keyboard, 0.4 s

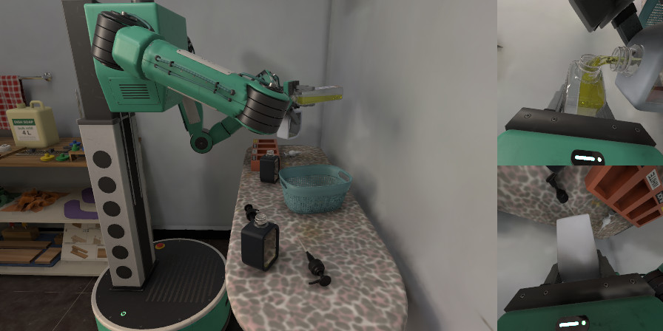R 159 233 1130, 53 71 47, -67 0 74, 56. L 239 146 1147, 67 -3 -74, 7 100 2, 51. Base. Camera 1170, 0 35 94, 100 1 0

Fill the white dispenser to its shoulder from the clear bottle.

R> x5 L> a1 r1 s1 x4
